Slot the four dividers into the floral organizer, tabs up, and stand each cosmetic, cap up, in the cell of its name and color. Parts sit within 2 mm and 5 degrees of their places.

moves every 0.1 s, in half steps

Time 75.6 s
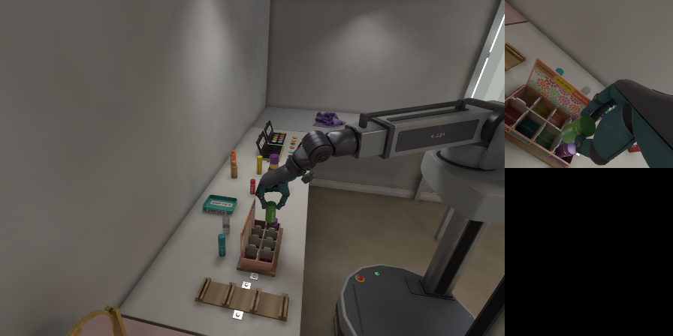C527 R516622416501600501403500522027t515526621i524568623m506568622r491530574l482532566e567568422

R500546457498496500500
R500532484
R499512496
hold
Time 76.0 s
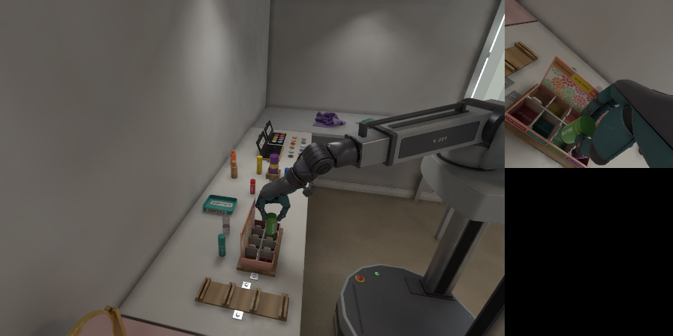C527 R516628412501600501402501521027t515526621i524568623m506568622r491530574l482532566e567574417

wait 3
R499500504
R499500506
hold
hold
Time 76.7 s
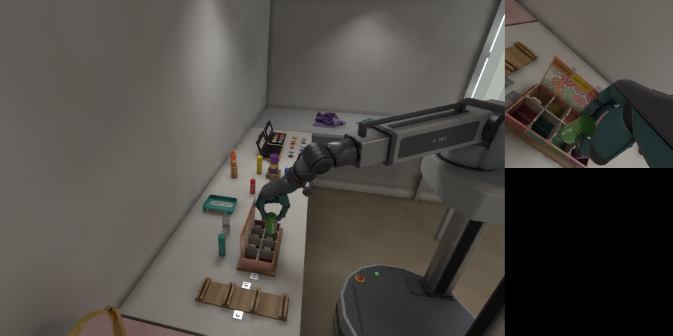C527 R516628413501600500402501521027t515526621i524568623m506568622r491530574l482532566e567574417

R500498502
hold
R502508502
R503522503502500500500
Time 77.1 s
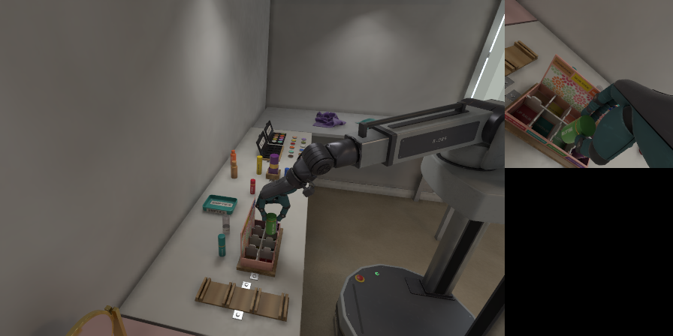C527 R516629413501600501402501521027t515526621i524568623m506568622r491530574l482532566e567574417

R503536503
R502546502
R500546502
R500538502
